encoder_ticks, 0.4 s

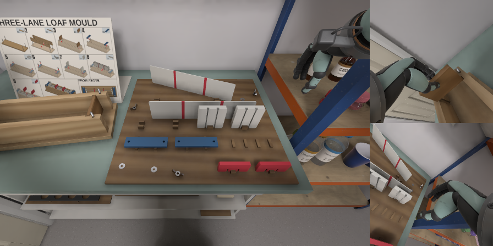R joints 101 89 -63 126 114 -104 104, 466 -254 251, 1 0 -100, 98 -18 1, 36, tips 12 15 104, 18 64 105, 3 64 105. L joints 74 85 -62 60 85 -111 126, 505 692 156, -2 19 -98, 13 -97 -19, 8, tips 13 -29 104, 17 -49 106, 4 -49 105. Torso joints 210. Base. Head 0 40. Camera 164 1 467, 65 0 -76, 0 -100 0
3197,3065,1335,3483,3345,865,3235,36,12,15,104,18,64,105,3,64,105,2888,3012,1344,2733,3010,784,3479,8,13,-29,104,17,-49,106,4,-49,105,210,0,0,2048,2048,2504

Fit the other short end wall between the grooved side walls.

3198,3065,1335,3484,3345,864,3237,36,12,15,104,18,64,105,3,64,105,2878,3011,1343,2734,3007,794,3481,0,14,-41,100,17,-40,103,4,-46,103,210,0,0,2048,2047,2503
